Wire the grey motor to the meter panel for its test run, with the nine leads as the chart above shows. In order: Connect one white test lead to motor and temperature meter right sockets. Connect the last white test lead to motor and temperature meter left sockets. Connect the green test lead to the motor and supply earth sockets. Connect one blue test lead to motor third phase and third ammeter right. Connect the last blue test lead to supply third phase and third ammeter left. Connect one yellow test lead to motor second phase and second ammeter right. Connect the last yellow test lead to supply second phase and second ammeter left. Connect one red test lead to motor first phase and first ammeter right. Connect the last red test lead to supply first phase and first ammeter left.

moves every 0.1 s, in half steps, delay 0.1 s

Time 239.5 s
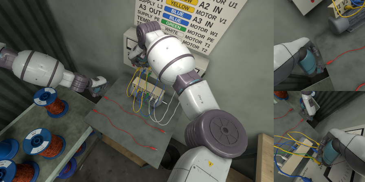C558 R517649384548588502422542546000t526547633i527567635m509555578e553590270 L450704373501600502448502415007t524461633i526422635m509446593e342584336

R500500500t500510495i502491494m500500504
Rt499500499i500502498m500499507
Rt499493501i499510500m500497511
R497498499t499492501i499510500m499499510
R496496500t499492501m499501507e500490500
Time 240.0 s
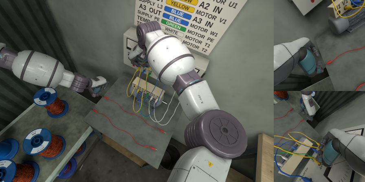C558 R517649384548588502422542546000t525545633i527571635m509554586e553590270 L450704373501600502448502415007t524461633i526422635m509446593e342584336

R493488499t499497500
R489480497
R485464497
R479450500i500499500
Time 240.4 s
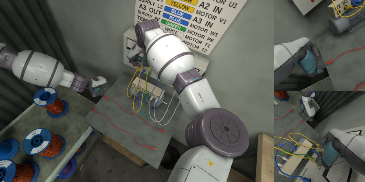C558 R515647383548588502422542546008t524538633i526578635m508554593e552588271 L450704373501600501448502415007t524461633i526422635m509446593e342584336

R478434506
R481426511e476458511
R486432512e476460511
R490450510e480472509
